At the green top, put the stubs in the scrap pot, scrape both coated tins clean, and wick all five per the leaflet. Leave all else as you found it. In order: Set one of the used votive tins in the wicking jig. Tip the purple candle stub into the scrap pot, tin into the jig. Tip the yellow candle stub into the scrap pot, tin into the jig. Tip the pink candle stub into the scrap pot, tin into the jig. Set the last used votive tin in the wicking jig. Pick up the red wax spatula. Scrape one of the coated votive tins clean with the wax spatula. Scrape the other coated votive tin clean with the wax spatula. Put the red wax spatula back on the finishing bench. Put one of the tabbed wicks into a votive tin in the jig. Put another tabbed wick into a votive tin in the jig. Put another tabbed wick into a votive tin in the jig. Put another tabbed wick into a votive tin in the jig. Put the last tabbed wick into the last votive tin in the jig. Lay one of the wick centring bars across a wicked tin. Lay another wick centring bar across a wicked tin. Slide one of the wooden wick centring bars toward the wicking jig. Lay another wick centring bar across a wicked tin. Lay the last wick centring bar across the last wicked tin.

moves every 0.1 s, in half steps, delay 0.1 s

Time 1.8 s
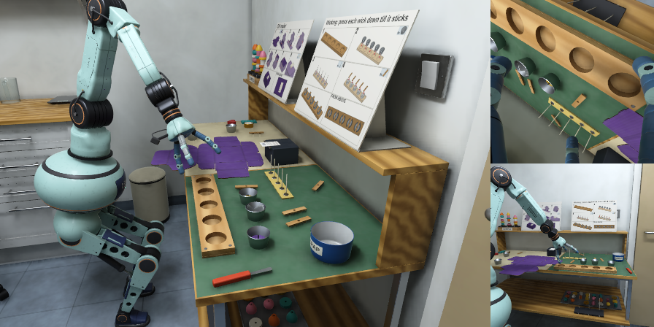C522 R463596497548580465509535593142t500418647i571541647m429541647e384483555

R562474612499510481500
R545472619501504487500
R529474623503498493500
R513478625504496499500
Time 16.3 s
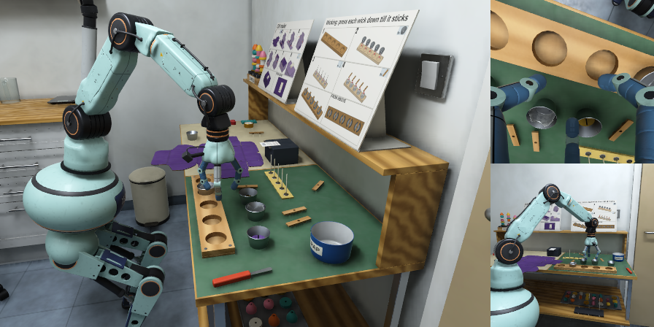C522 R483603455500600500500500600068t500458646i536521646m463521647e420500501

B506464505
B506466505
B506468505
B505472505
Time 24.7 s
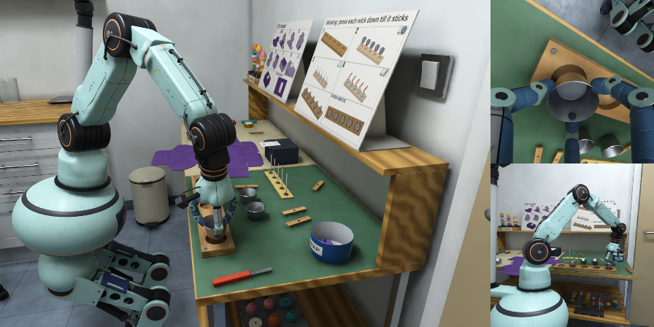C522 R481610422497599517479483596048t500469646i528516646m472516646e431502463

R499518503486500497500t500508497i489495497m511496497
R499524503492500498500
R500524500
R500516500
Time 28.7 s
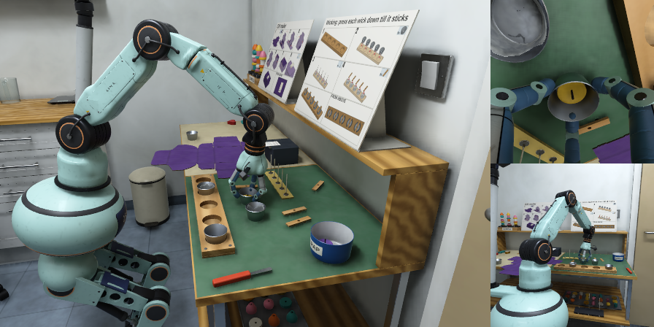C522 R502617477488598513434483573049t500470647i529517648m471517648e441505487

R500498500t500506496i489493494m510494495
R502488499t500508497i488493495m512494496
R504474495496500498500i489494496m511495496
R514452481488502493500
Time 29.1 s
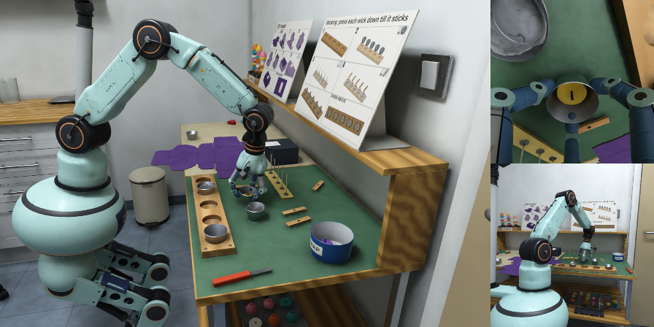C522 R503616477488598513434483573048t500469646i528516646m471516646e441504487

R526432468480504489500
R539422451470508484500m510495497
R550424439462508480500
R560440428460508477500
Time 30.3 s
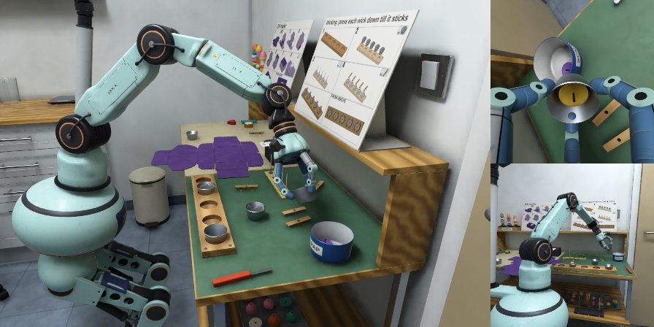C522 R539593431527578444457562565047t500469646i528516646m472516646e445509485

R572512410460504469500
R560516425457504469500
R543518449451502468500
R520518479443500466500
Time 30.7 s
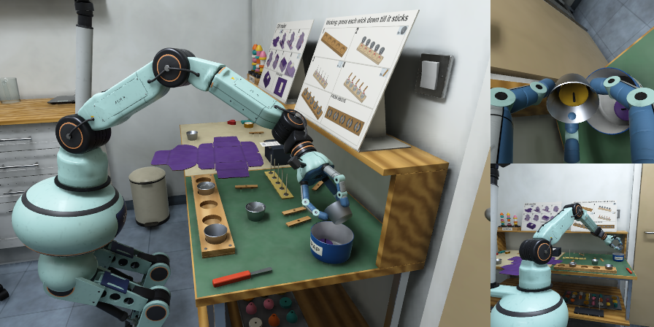C522 R554594411538552423475586545047t500469646i528516646m472516646e455524481

R505516504439498467500
R497516517437498465500
R495516518440498469500
R495512513451498475500
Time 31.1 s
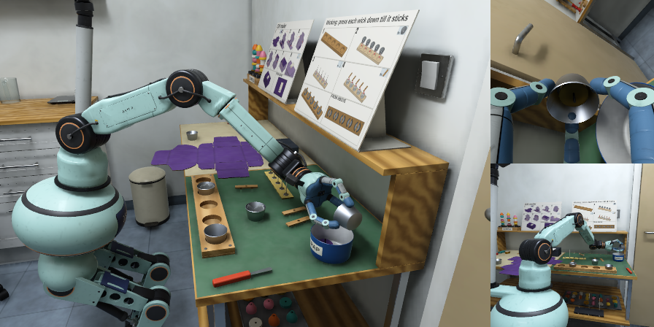C522 R556595409545506411497600505047t500469646i528516646m472516646e462538482

R495510511467498484500
R496506505484500491500
R498504501493500497500
hold
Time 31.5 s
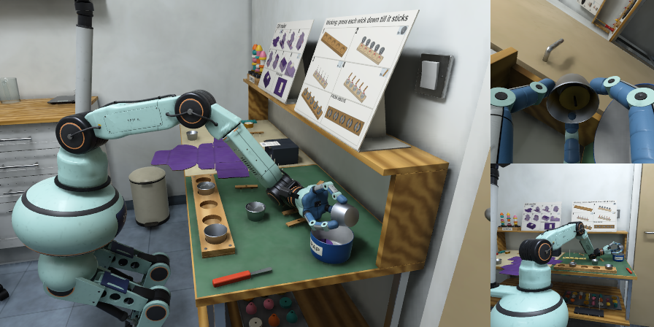C522 R556596412545479413510598481047t500469646i528516646m472516646e465551481

hold
hold
hold
hold
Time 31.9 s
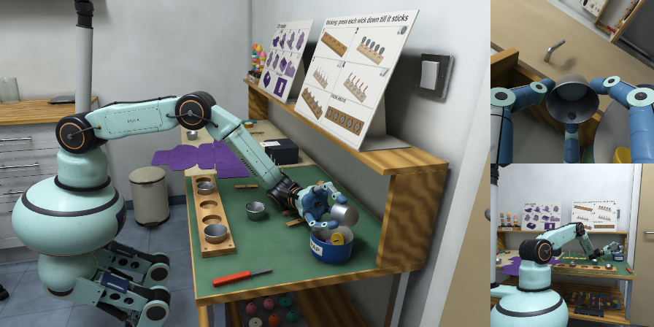C522 R556596412545478413510597480047t500469646i528516646m472516646e466551481

hold
R501498497511500505500
R503494493525500512500
R505488487544502521500
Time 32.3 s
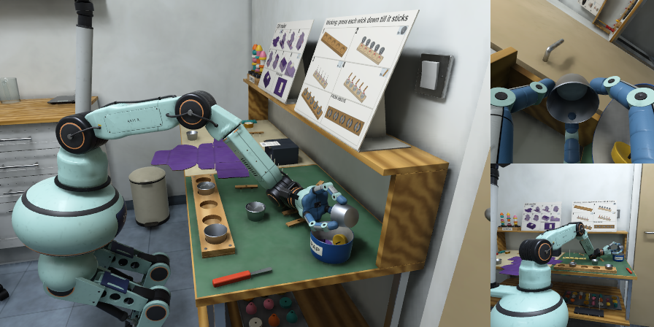C522 R556597411545481413508598483047t500469646i528516646m472516646e465550481

R506488484557502531500
R502486489565500535500
R494486499564500534500
R478484525554498529500
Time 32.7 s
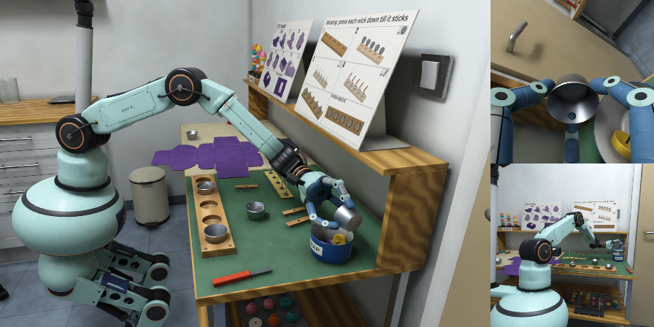C522 R556596408543524413488597521047t500469646i528516646m472516646e459532481

R455486550543496524500
R432488571533498523500
R422490577527498522500
R420494581525498522500
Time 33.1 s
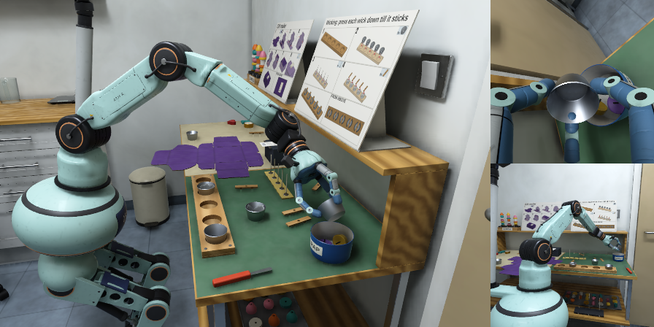C522 R548593418538558427471582550047t500469646i528516646m472516646e450516483

R417496584525498522500
R415498585525498522500
R417500584526498521500
R418500582526498521500t500508497i490494497
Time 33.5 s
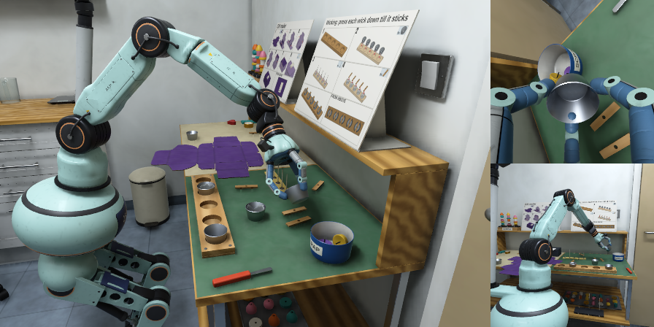C522 R530593437530574440459567562047t500469646i528516646m472516646e438502490

R418500582525498522500
R417500584525496522500
R417502584526496521500
R417502581525496519500
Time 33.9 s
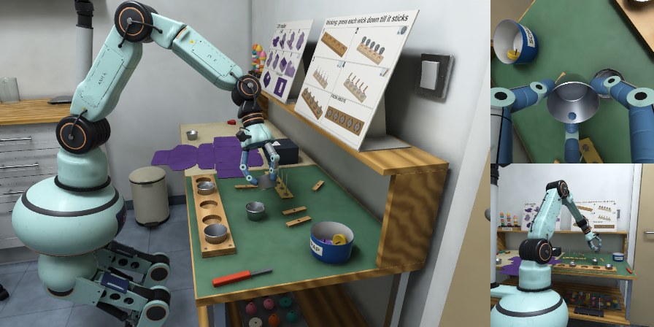C522 R513593456521587456449548571047t500469646i528516646m472516646e426492494

R416500582526496521500
R416500582526496521500
R418502582528496520500
R419510580527496518500
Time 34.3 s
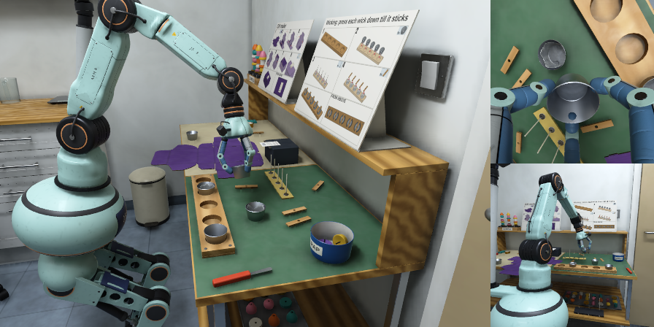C522 R495593474511596474441528576047t500469646i528516646m472516646e415486497

R420520579527496518500
R422536577528494520500
R428548571527494518500
R429556570527494518500
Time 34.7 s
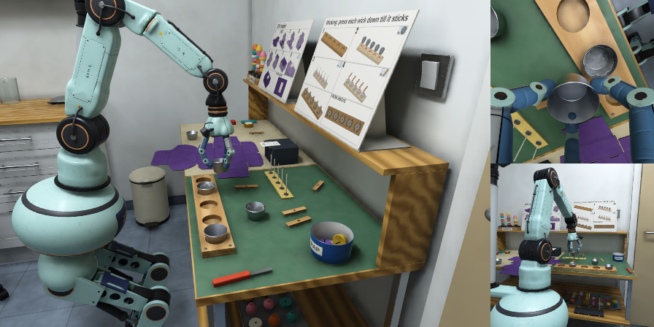C522 R479597492501600493436506577047t500469646i528516646m472516646e408483499

R432556563526496516500
R448544548519496514500
R464532532514498510500
R480516516
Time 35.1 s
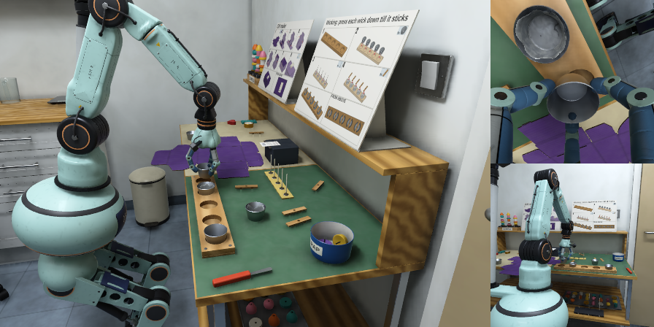C522 R466607506491599510434487574047t500469646i528516646m472516646e410484499

R493506505502500503500
hold
hold
R498502501495500496500
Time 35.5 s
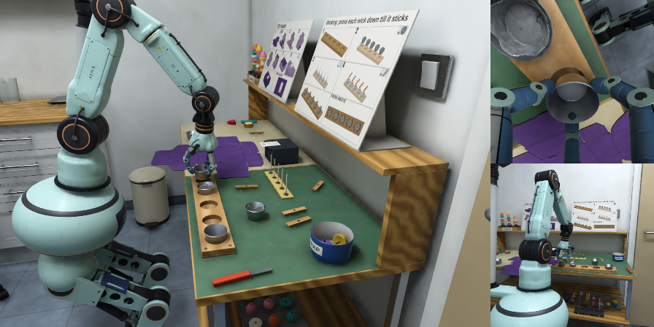C522 R463610508488598513434483573047t500469646i528516646m472516646e411484499

R499504503492500491500
R501508504488500489500
R502514503488500489500
R499520503492500491500
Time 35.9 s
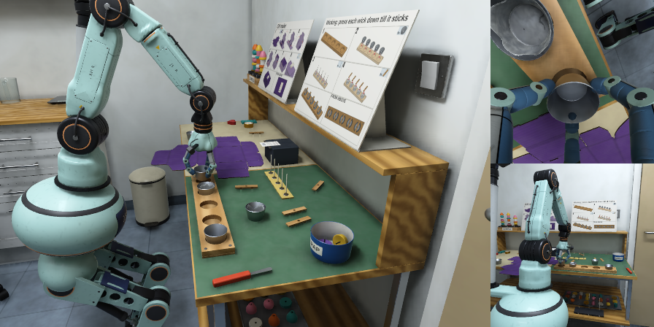C522 R463611508494600507433490574047t500469646i528516646m472516646e409484500

R500522500
R500518500
R500512500
hold
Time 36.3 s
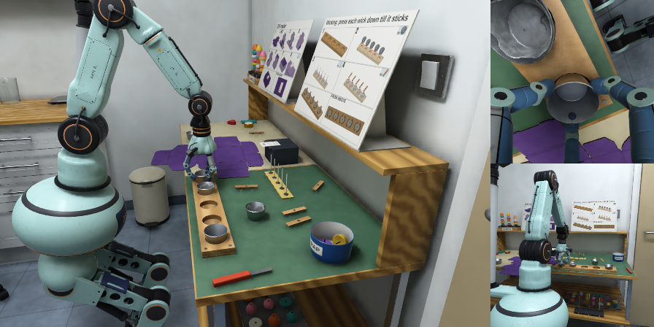C522 R464615508497600503433496574047t500469646i528516646m472516646e411484501

R500502500
hold
hold
R500498500t500506498i492496497m507496498
R500494500t500502499i497498499m503499499
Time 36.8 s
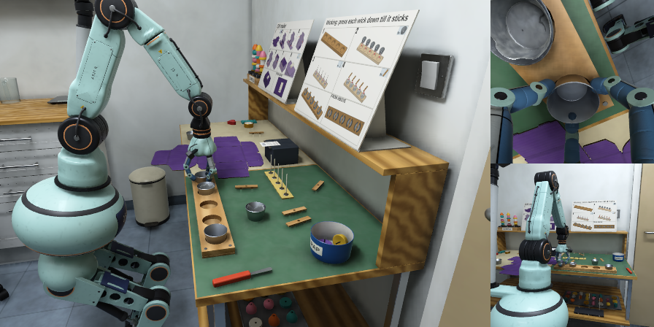C522 R464616508497600503433496574047t500469646i528516646m472516646e412485501

R500490500t500499500i501501500m499501500
R500486500t500497500i503501500m497502500
R499476506t500495500i504502500m496502500
R497464517t500482500i515509500m485509500
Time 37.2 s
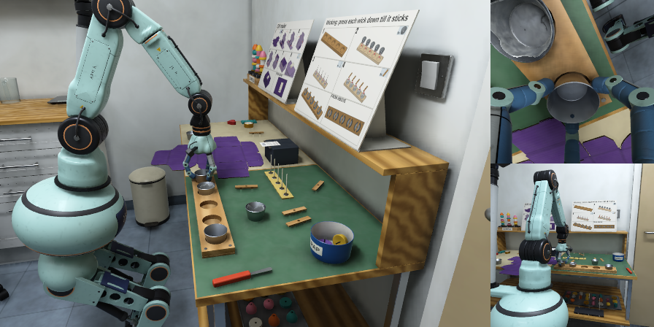C522 R464613509497600503433496574052t500467646i530517647m470517646e410484501

R489468544501500502500t500482500
R483478575
R478490600502500503500
R473498613505500504500t500499501
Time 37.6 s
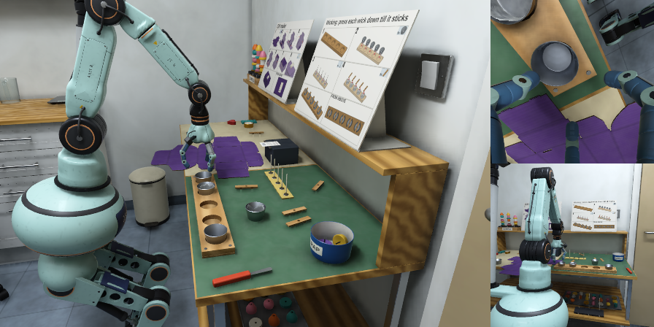C522 R461607521497600504433495574085t500449646i544525647m456525646e405482502

R472502618
R471502621504500502500
R472500618505500504500
R471502621
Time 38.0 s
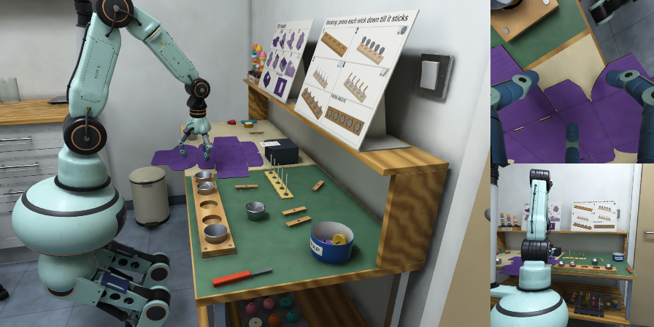C522 R455607546495600505433493574087t500449647i544525647m455526646e407483507

R473502620505500504500
R471502621
R473502620505500504500
R473502620
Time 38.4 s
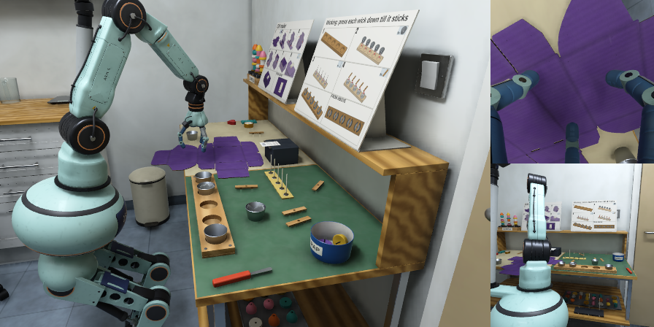C522 R449607572493600507433490574087t500449647i544525647m455526646e411487517

R471502621505500504500
R472502618
R473502620507500503500
R474502622
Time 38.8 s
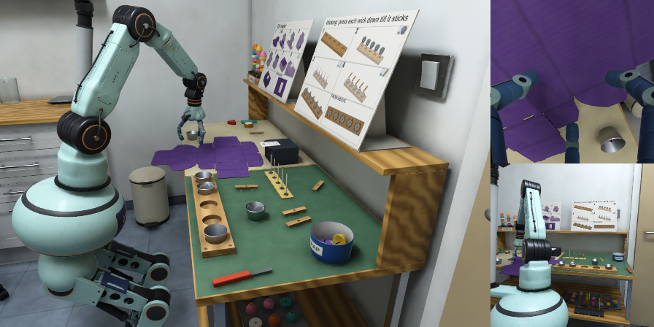C522 R443607598491599509433488574087t500449647i544525647m455526646e413493530

R473502623504500502500
R471502621505500504500
R474502617
R475502609504500502500
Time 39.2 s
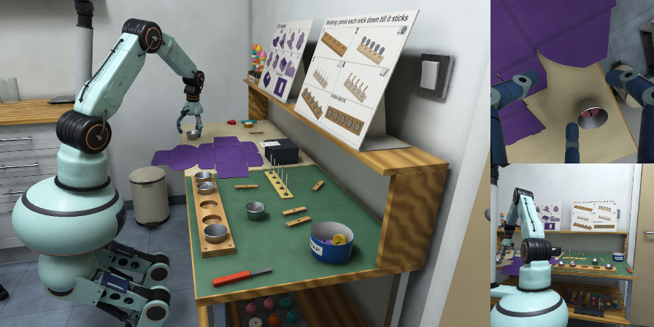C522 R437607624489599511434485573087t500449647i544525647m455526646e414502545

R481504586504500502500
R488502557
R494500526
hold
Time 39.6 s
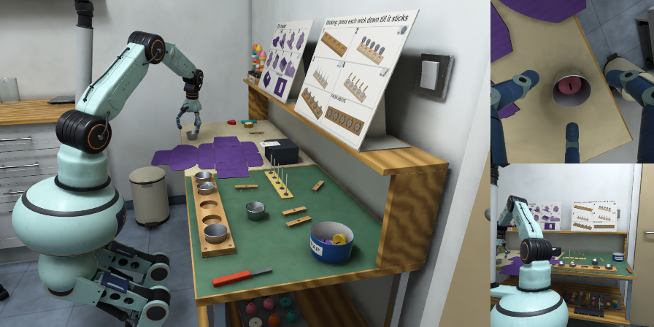C522 R433608640488599512434483573087t500449647i544525647m455526646e413512557

hold
hold
R503506505
R504512509
